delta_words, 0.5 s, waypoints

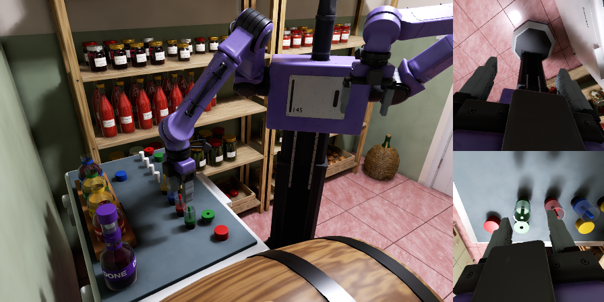R -135 526 728, -1 100 0, -67 -1 74, 57. L 374 283 777, 0 100 0, -98 0 18, 94. Base. Camera 1522, 0 47 88, 100 0 0

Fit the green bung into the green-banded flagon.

R right 73 down 74 away 25 ccw 4 tipright 1 L right 0 tipaway 0 B500500500
